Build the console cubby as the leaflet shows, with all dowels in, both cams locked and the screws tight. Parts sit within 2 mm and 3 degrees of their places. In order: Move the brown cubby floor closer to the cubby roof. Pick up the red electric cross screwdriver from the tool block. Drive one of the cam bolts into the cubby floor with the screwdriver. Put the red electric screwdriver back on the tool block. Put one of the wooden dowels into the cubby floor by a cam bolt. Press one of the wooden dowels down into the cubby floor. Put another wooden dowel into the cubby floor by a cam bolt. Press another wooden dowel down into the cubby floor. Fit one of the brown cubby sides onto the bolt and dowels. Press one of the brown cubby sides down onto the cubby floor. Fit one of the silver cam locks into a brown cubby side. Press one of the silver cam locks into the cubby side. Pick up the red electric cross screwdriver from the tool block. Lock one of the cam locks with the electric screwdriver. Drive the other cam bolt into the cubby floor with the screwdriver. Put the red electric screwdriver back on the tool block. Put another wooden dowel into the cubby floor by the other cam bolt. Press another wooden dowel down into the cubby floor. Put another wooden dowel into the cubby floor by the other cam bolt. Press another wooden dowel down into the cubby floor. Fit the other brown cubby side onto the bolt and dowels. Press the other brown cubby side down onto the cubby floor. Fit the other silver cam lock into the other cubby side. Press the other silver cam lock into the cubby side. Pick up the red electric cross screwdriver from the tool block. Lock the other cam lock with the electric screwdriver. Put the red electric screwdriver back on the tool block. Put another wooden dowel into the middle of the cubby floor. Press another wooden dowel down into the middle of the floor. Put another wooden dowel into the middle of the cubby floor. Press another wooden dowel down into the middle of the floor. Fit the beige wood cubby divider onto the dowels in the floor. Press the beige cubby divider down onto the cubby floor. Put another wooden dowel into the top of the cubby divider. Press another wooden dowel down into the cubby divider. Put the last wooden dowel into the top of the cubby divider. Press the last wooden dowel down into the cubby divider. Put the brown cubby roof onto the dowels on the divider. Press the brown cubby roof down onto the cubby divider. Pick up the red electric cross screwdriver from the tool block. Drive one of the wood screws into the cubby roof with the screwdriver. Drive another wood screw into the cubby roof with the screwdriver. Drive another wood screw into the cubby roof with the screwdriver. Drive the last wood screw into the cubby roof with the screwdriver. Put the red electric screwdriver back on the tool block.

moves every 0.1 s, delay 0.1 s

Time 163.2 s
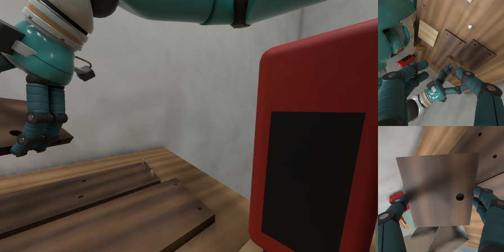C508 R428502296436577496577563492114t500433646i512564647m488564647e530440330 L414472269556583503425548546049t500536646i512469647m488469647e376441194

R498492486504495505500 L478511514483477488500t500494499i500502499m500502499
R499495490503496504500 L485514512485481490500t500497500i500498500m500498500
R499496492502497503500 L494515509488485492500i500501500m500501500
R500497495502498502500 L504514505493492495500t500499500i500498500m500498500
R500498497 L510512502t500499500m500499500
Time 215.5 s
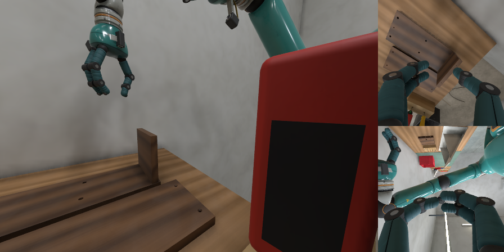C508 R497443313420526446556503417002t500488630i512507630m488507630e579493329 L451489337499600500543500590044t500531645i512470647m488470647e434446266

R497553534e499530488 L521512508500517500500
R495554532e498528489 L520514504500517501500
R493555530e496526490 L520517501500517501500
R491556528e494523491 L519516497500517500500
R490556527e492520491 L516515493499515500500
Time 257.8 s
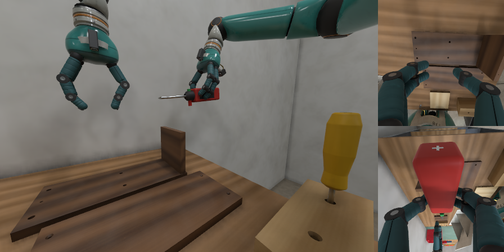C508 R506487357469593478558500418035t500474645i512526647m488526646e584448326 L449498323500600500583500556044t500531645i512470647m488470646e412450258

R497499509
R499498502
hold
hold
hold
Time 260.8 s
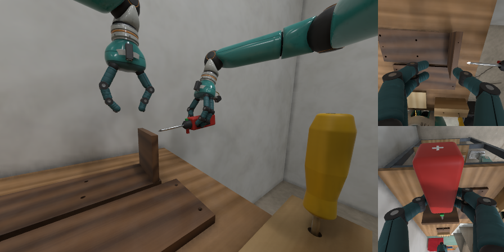C508 R505513361469593479558500418035t500474645i512526647m488526646e582455329 L463500333500600499583500556044t500531645i512470647m488470646e428451266

R501541499e499512503 L517518512
R500531500 L507519506
R500522500 L501518502
R500514500 L500511500
R500507500 L500505500
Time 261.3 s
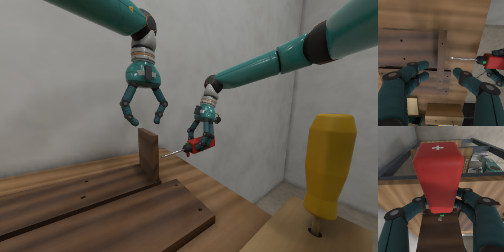C508 R505532361469593479557500418035t500474645i512526647m488526646e581461330 L470509338500600500583500556044t500531645i512470647m488470646e439456269

Rt500536483i500468486
hold
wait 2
L500504500500500499500
L500509500500500498500
L499514500
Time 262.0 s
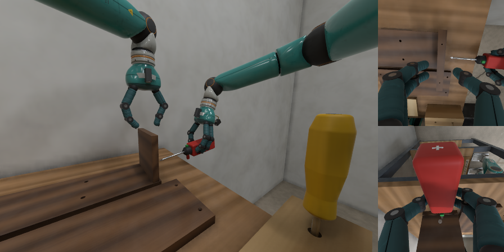C508 R505533361469593479557501418035t500474645i512526647m488526646e581462330 L470511338501600500583499556044t500531645i512470647m488470646e439457270

L500516500
L500518500
L500517500
L500514500
L500511500
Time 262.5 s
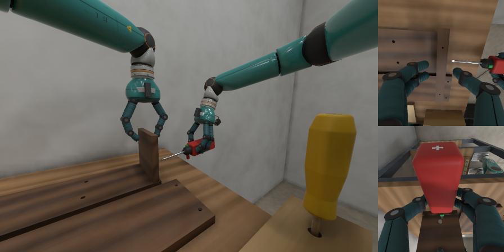C508 R505533361469593479557501418035t500474645i512526647m488526646e581462330 L470519338502600500583499556044t500531645i512470647m488470646e437462270

L500506500
hold
hold
Lt500496500i500505500m500505500
hold
Lt500496500i500505500
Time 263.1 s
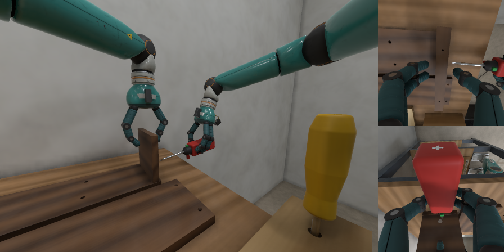C508 R505533361469593479557501418035t500474645i512526647m488526646e581462330 L470522338502600500583498556042t500530645i512471647m488471646e437464270

Lt500496500i500505500m500504500
Lt500496500i500505500m500504500
Lt500496500i500505500m500504500
Lt500496500i500505500m500504500
Lt500496500i500505500m500504500
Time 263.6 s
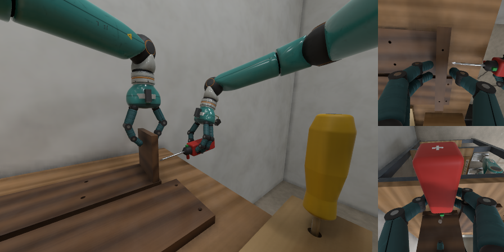C508 R505533361469593479557501418035t500474645i512526647m488526646e581462330 L470522338502600500583498556028t500523645i512479647m488478646e437464270

Lt500496500i500505500m500504500
Lt500496501i500505500m500504501
Lt500496501i500505500m500504501
Lt500496500i500501500m500505500
Lt500494500m500506500
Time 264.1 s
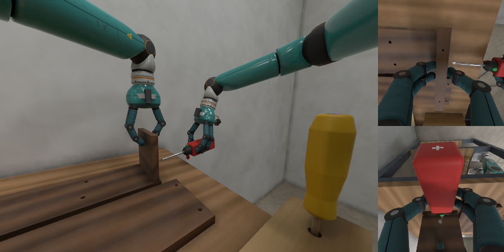C508 R505533361469593479557501418035t500474645i512526647m488526646e581462330 L470522338502600500583498556016t500517646i512485647m488483647e437464270

Lt500499499i500502499m500502499
Lt500486494i500513495m500512495
Lt500474485i500524489m500522489
Lt500466478i500530485m500529485
hold
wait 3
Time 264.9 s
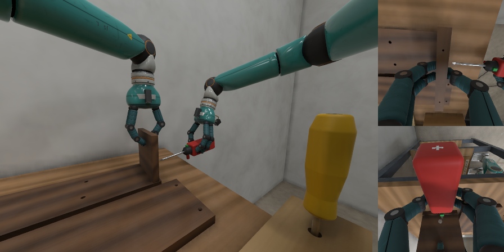C508 R505533361469593479557500418035t500474645i512526647m488526646e581462330 L470522338502600500583499556009t500513645i512487646m488487646e437464270

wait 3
R498498499501501499500 L501500500
R495497500502501498500 L501501500
R494496500502500498500 L501502500
R494497499501500498500 L502503501
R495498499501500498500 L502505501
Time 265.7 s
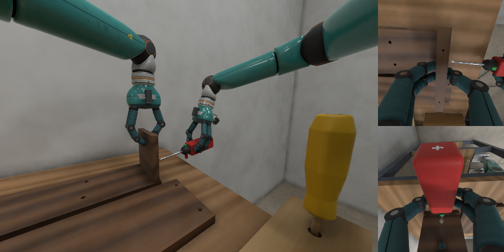C508 R503532361471594481557501418035t500474645i512526647m488526646e580462331 L470523338502600500583499556009t500513644i512487646m488487646e437464270

R494498499 L503508501
R494499498501500499500 L503509501
R495499498 L503510502500501499500
R496500499t500535484m500469487 L503511502
R497500500 L504512502
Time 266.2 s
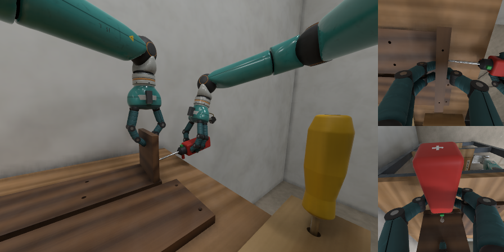C508 R500532360473595482557501418035t500474645i512526647m488526646e578462332 L470523338501600500583499556009t500512644i512486646m488486646e438464271

R498500500
hold
hold
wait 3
R501500503
hold
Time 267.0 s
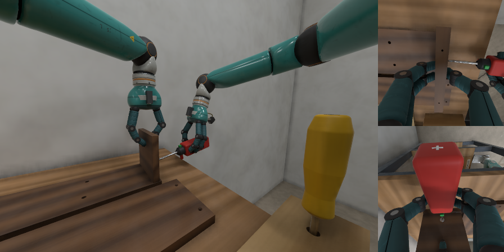C508 R499532360473595483557501418035t500474645i512526647m488526646e577462332 L470523339501600500583499556009t500512644i512486646m488486646e438464271

hold
R500500502
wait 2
R499500501
R497501500
R496501499
R496500499
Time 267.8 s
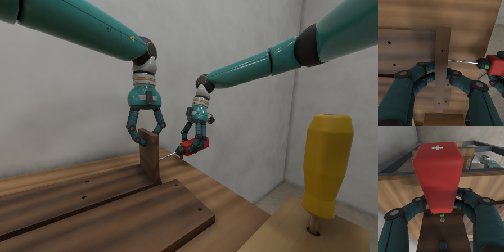C508 R499532360473595483557501418035t500474645i512526647m488526646e577462333 L470523339501600500583499556009t500512644i512486646m488486646e438464271

R495499498
R494499498
R494501498
R494503497
hold
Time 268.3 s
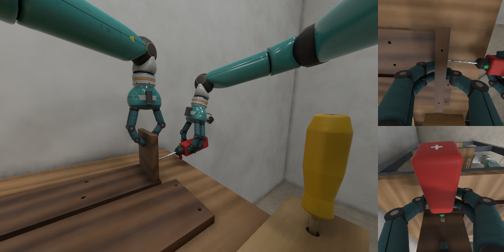C508 R498532360474595483556501417035t500474645i512526646m488526646e576462333 L470523338501600500583499556009t500512644i512486646m488486646e438464271

R493501497
R491501496
R491501495
R490500495
R489500494t500537482i500470488m500471489
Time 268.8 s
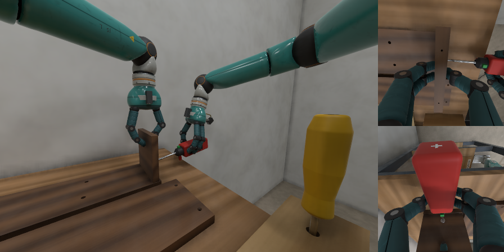C508 R498533359474595483556501417035t500474645i512526647m488526646e576462333 L470523338501600500583499556009t500512643i512486646m488485646e438464271

R488501493
R488501493
hold
hold
hold
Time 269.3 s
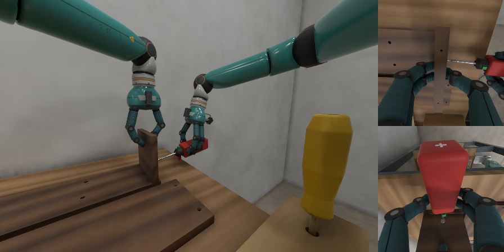C508 R497533359474595484557502418035t500476644i512528648m488529647e576462333 L470523338501600500583500556009t500511643i512485646m488485646e438464271

hold
hold
hold
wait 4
R490501495
R492500496
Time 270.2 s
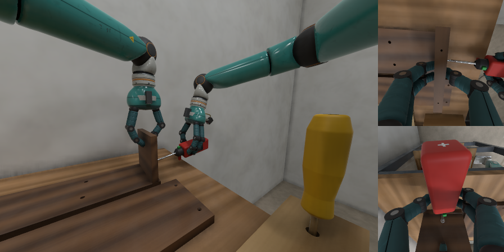C508 R497533359474595485557503418034t500477643i512529648m488529647e576462333 L470523338501600500583500556009t500511643i512485646m488485646e438464271

R495500498e497499501
R498499500e497498501
R502499502e499497500
R506498505e502498499
R510498509
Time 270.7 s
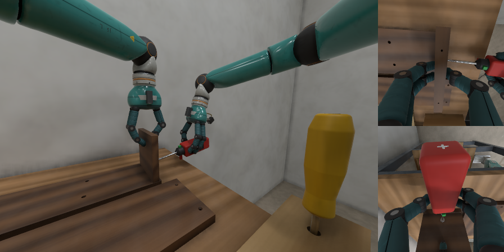C508 R499532360473595483557501418035t500476643i512528648m488529647e577462333 L470523338501600500583499556009t500512643i512485646m488485646e438464271

R515498511
R514497511499500500500
R510498508
R505499505
hold
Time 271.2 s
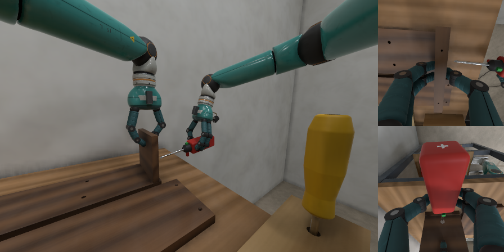C508 R505531364473595482557501418035t500476644i512528648m488529647e579461332 L470523339501600500583499556009t500512643i512485646m488485646e438464271

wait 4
R500501501
hold
hold
hold
L503509501
L502507501
L502504500
L501501500
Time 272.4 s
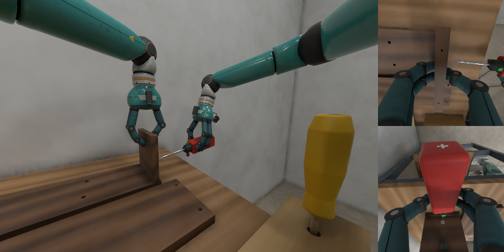C508 R505531364473595482557500418035t500476644i512528648m488529647e579461332 L470523338501600500583499556009t500512643i512486646m488485646e438464270

L501499500
L500497499t500475486i500523490m500522490
Lt500491496i500508497m500508497
Lt500500499i500499500m500499500
Lt500501499i500498500m500498500
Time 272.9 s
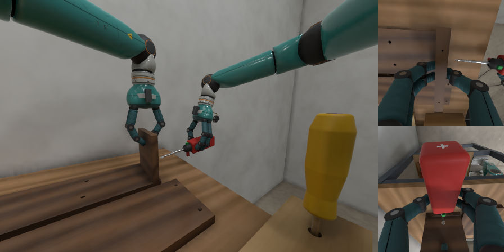C508 R505531364473595482557500418035t500476644i512528648m488529647e579461331 L470522338502600500583499556010t500513644i512486647m488486646e437464270

Lt500502499i500497500m500497500
Lt500503500i500496500m500496500
Lt500513501i500488500m500488500
Lt500515501i500488500m500488500
Lt500511501
